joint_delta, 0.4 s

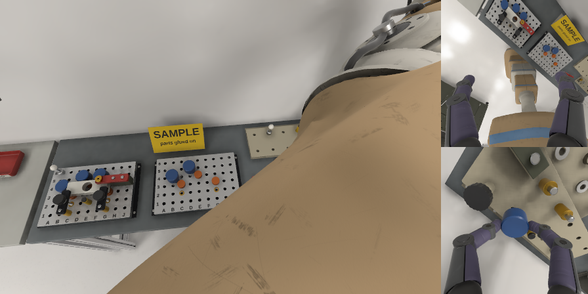R joints 38 92 -119 79 0 13 -4, 94 -661 73, 15 0 -99, -5 100 0, 39, tips 0 -27 146, 0 28 146. L joints 147 -9 -136 74 -49 69 -95, 402 76 527, 0 0 -100, 0 -100 0, 126, tips 0 75 146, 0 -74 147. Torso joints 667. Base. Head -49 60. Camera 58 -55 720, 33 -37 -87, -75 -66 0

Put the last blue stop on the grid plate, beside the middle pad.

R540577634733321353416485t500512497i500484495 L499498499497501501500500
